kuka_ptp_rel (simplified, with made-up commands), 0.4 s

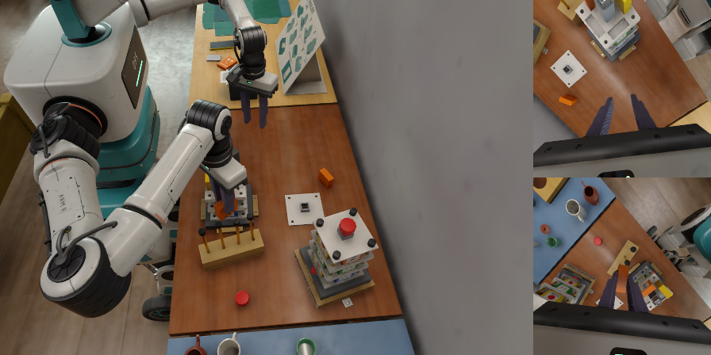R joints 111 70 -98 131 -77 94 25, 328 -271 259, 0 0 -100, -61 80 0, 20. L joints 93 26 -92 104 -87 87 -43, 418 58 201, 0 -4 -100, -86 52 -2, 41. Torso joints 385. Base. Camera 391 -721 931, 5 61 -79, 100 -9 -1

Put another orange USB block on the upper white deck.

R: PTP_REL {A1 1.88, A2 -16.31, A3 -0.27, A4 0.31, A5 3.44, A6 -5.19, A7 31.93}
R: GRIP(15.2)
L: PTP_REL {A1 -4.12, A2 7.98, A3 -3.60, A4 -2.79, A5 -4.99, A6 -2.92, A7 -21.90}
SET_torso({t1 1.1})
